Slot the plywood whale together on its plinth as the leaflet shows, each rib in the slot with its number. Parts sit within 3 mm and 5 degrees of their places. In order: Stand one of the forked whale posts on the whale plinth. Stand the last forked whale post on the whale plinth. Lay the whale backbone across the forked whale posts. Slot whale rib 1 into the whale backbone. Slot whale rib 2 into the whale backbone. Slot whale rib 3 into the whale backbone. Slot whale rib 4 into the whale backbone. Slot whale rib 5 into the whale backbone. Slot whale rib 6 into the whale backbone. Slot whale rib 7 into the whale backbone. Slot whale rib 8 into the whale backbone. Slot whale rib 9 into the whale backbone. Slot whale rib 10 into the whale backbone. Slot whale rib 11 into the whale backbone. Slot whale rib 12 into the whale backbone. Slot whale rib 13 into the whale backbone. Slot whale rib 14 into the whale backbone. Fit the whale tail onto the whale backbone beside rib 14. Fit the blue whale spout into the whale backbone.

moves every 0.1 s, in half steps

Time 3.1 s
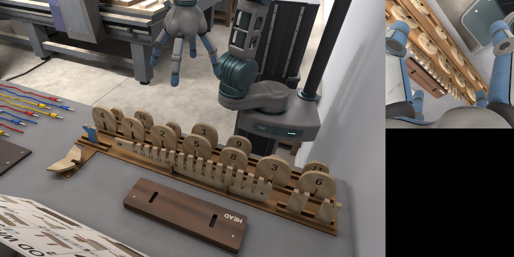C539 R497578414500600500597500474161t500407658i593500658m500593658r407500658e550534459

Rt500501500i499500500m500499500r501500500
Rt500508501i498500500m500498500r502500500
Rt500530507i481500506m500481506r519500506
Rt500534506i481500505m500481505r519500505
Rt500534503i481500505m500481505r519500505
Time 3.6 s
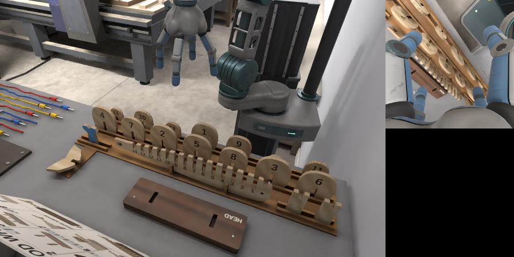C539 R497578414500600500597500474128t500433664i580500662m500580662r420500662e550534459

Rt500528498i481500503m500481503r519500503
Rt500522496i481500502m500481502r519500502
Rt500516495i481500501m500481501r519500501
Rt500510496i483500500m500483500r517500500
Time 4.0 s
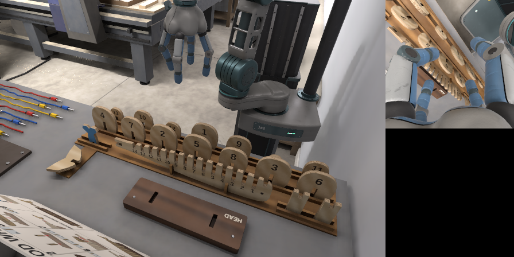C539 R497578414500600500597500474074t500465660i557500665m500557665r443500665e550534459

Ri486500499m500486499r514500499
Ri490500498m500490498r510500498
Ri493500498m500493498r507500498
Ri494500498m500494498r506500498
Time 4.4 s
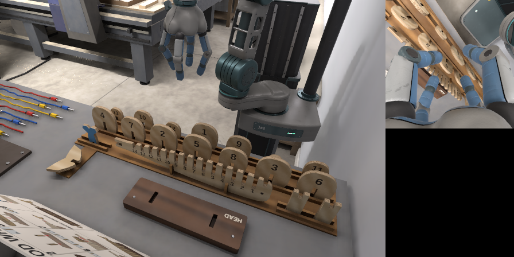C539 R497578414500600500597500474054t500470658i543500663m500543663r457500663e550534459

Ri494500498m500494498r506500498
R500498500i494500497m500494497r506500497
R500488500i494500497m500494497r506500497e500488500
R500472500i494500497m500494497r506500497e500472500
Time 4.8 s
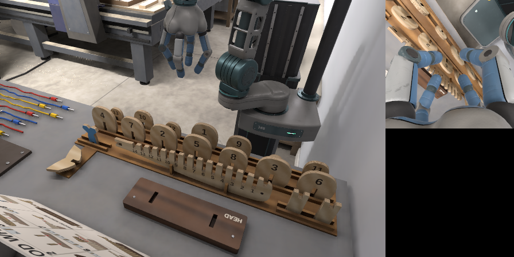C539 R497577414500600500597500474047t500470658i536500660m500536660r464500660e550533459

R500458500i495500497m500495497r505500497e500460500
R500452500e499456498
R500456500e500456500
R500468500e501460502
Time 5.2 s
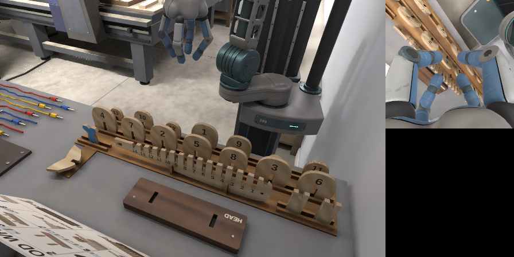C539 R497569414500600500597500474042t500470658i531500657m500531657r469500657e550524459

R500484500
R500496500
hold
hold
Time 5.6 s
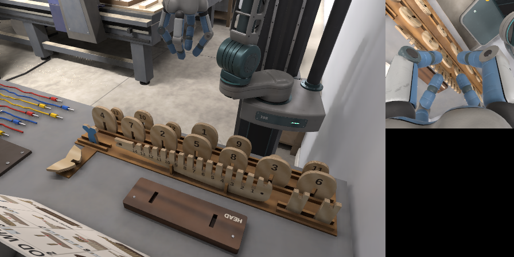C539 R497566414500600500597500474042t500470658i530500657m500530657r470500657e550522459

hold
B501500495
B502500482
B504500463
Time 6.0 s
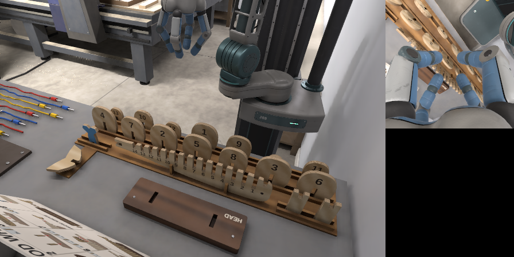C539 R495566417500600500596500471042t500470658i530500657m500530657r470500657e549522459

B505500448
R498500501 B506500442
B506500445
B505500455
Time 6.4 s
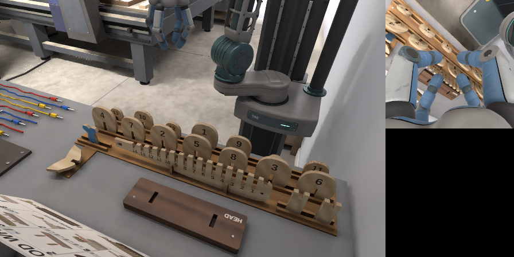C539 R485566430500600500590500455042t500470658i530500657m500530657r470500657e546522463

B503500471
hold
R502500499
hold
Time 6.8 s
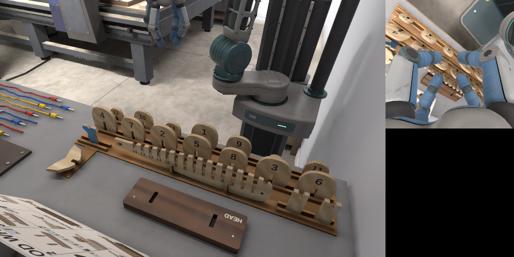C539 R484566433500600500588500452042t500470658i530500657m500530657r470500657e545522465

hold
hold
hold
R515508486500496500500t500501499i499500500m500499500r501500500
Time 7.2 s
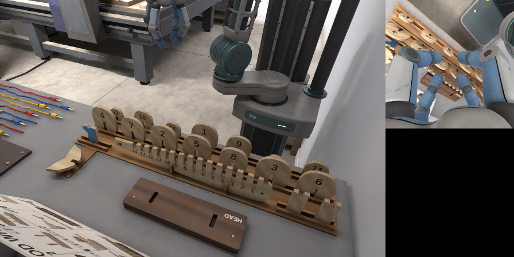C539 R484566433500600500588500453042t500470658i530500657m500530657r470500657e545522464

R531518468500492500500t500504499i496500499m500496499r504500499
R550528448500486500500t500501500i501500500m500501500r499500500
R563536435500482500500t500504499i495500498m500495498r505500498
R572542424500478500500t500499501i500500501m500500501r500500501
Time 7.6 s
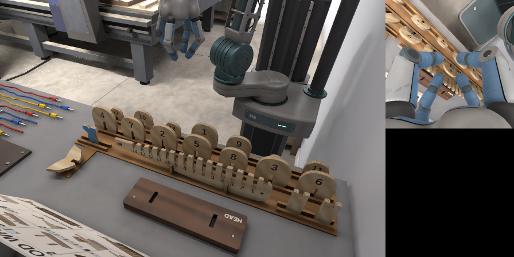C539 R495573421500600500593500463036t500473657i528500656m500528656r472500656e549523465

R579544420500478500500
R581544419499476498500t500498500
R579546420499476498500t500499500
R578546418500478500500
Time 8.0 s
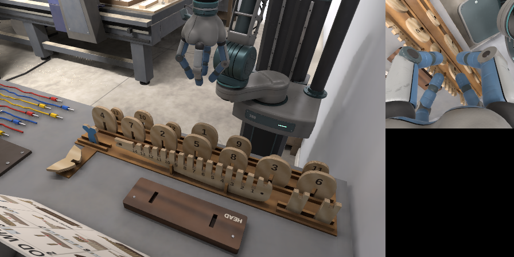C539 R509581406500600500597500477039t500471657i529500658m500529658r471500658e551525464

R580546417500478500500
R580546417500476500500
R579546420497476499500
R578544418497478499500
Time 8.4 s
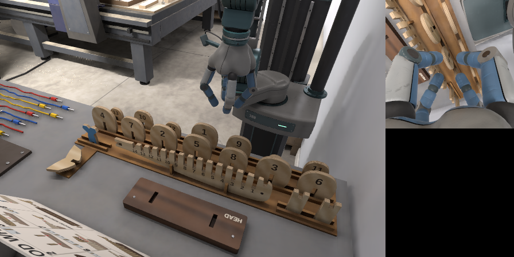C539 R525591389499600501600501494039t500471658i529500658m500529658r471500658e548524457

R578544418499478498500
R578546418499478498500
R578546418499478498500
R579544420497478499500
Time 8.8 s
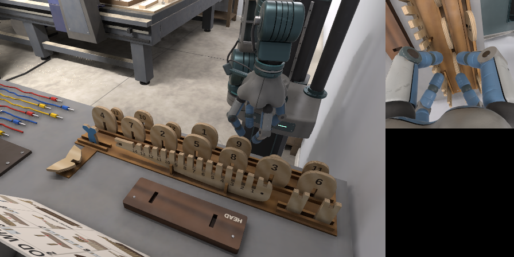C539 R544602369500600501599500512039t500471658i529500658m500529658r471500658e548522441

R580544417497478499500
R578546418499478498500
R578546418499478498500
R573542421497478499500
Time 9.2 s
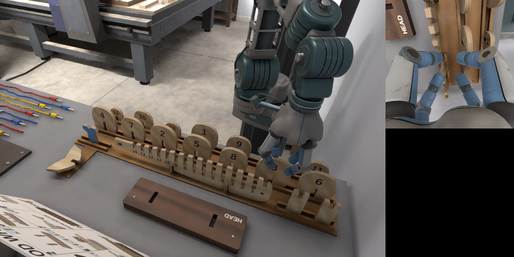C539 R560611352499600501596500528039t500471658i529500658m500529658r471500658e552521422

R565538431497482499500
R549530447499486498500
R533520462498490497500
R516510480
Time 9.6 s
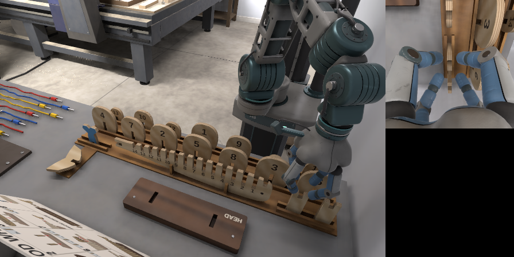C539 R570617342500600501593500538039t500471658i529500658m500529658r471500658e558524408

hold
hold
hold
hold
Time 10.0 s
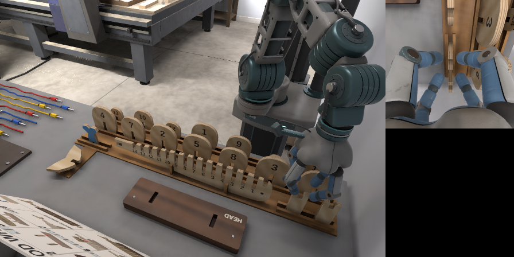C539 R570617342500600500593500537039t500471658i529500658m500529658r471500658e558524407

R501520502
R501542502
R501560502
R501564502
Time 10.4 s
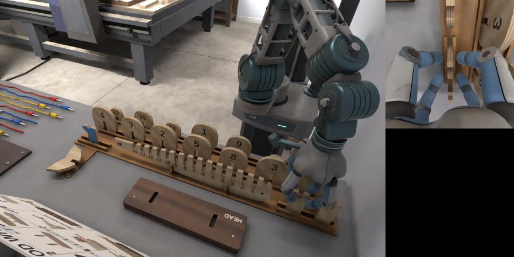C539 R570626342500600500593500537039t500471658i529500658m500529658r471500658e559525404

R501558502
R500546500
R500526500
R498510501
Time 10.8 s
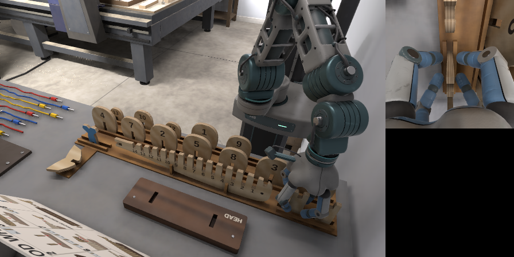C539 R570634342500600500593500537039t500471658i529500658m500529658r471500658e560527399

hold
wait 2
Rt500506500i494500500m500494500r506500500
hold
Rt500506500i494500500m500494500r506500500
